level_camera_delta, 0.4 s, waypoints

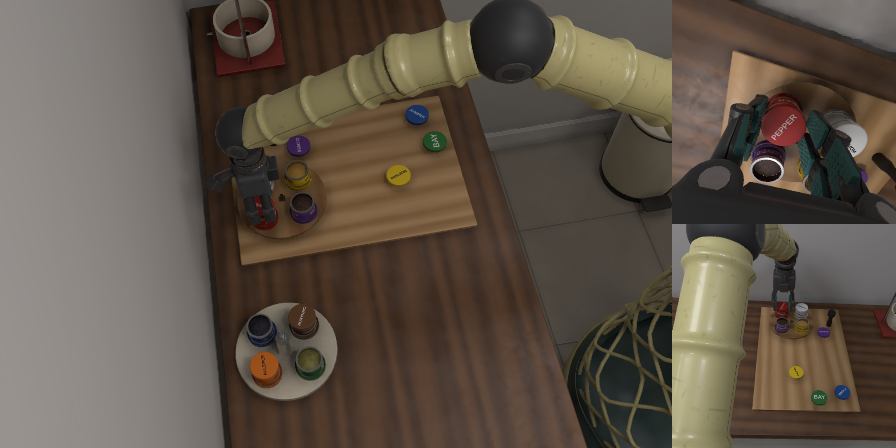R -213 1261 775, 1 100 0, -17 0 99, 49. Base. Camera 1341, -4 87 50, 100 5 0

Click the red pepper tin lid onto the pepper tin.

R501512499500500500486 B500500500
